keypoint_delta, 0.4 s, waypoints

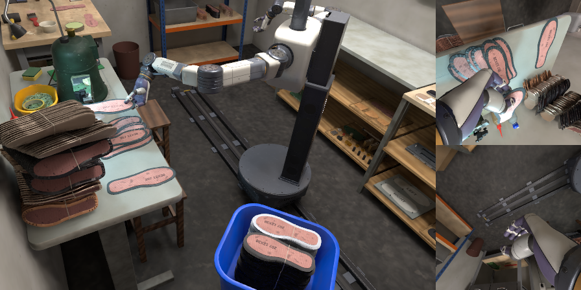R 304 821 2207, -70 31 64, 23 95 -21, 21, tips 15 29 124, 21 65 126, 4 65 126, -13 66 122, -28 67 109. L -324 787 1146, -56 -1 -83, -11 -99 9, 0, tips 15 -35 124, 20 -50 124, 4 -48 125, -13 -47 122, -28 -49 109. Base. Camera 1706, 4 65 76, 100 -6 0

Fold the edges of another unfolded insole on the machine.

R500500500499496501501504499t500500500i500500500r500500500l500500500 L500500500500496500501505499t501489497i500505498m501504498r500500500l500500500 B500500500
